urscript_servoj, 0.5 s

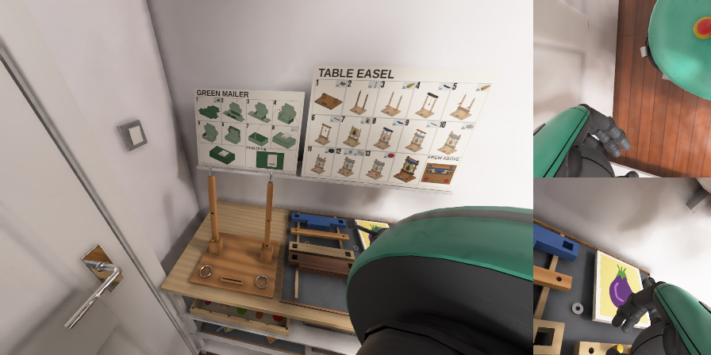R joints -47 26 43 116 10 -64 58, 182 -618 886, -2 -9 -100, 33 -94 8, 24, tips 15 27 124, 24 67 125, 7 67 125, -10 40 66, -21 39 60. L joints -12 9 5 33 -2 -25 -4, 4 360 482, -68 16 -72, -73 -9 67, 25, tips 15 -27 124, 21 -67 126, 4 -66 125, -12 -68 122, -27 -70 109. Torso joints 370. Base. Head -36 31. Camera 83 -53 1450, 68 -50 -53, -59 -81 1
servoj([-0.8235, 0.4556, 0.7539, 2.0182, 0.1803, -1.1107, 1.0200]) # right
rq_move(190) # right
set_thumb([0.015, 0.027, 0.124]) # right
set_index([0.024, 0.067, 0.125]) # right
set_middle([0.007, 0.067, 0.125]) # right
set_ring([-0.010, 0.040, 0.066]) # right
set_little([-0.021, 0.039, 0.060]) # right
servoj([-0.2124, 0.1643, 0.0938, 0.5745, -0.0267, -0.4415, -0.0720]) # left
rq_move(189) # left
set_thumb([0.015, -0.027, 0.124]) # left
set_index([0.021, -0.067, 0.126]) # left
set_middle([0.004, -0.066, 0.125]) # left
set_ring([-0.012, -0.068, 0.122]) # left
set_little([-0.027, -0.070, 0.109]) # left
set_torso([0.370])
set_base([0.000, 0.000, 0.0000])
set_head([-0.6268, 0.5417])

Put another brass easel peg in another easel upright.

servoj([-0.7923, 0.4621, 0.8181, 1.8693, 0.2987, -1.0852, 0.9946]) # right
set_ring([-0.010, 0.040, 0.065]) # right
servoj([-0.2133, 0.1642, 0.0939, 0.5759, -0.0267, -0.4419, -0.0719]) # left
rq_move(188) # left
set_thumb([0.015, -0.026, 0.124]) # left
set_index([0.021, -0.067, 0.125]) # left
set_head([-0.6254, 0.5422])
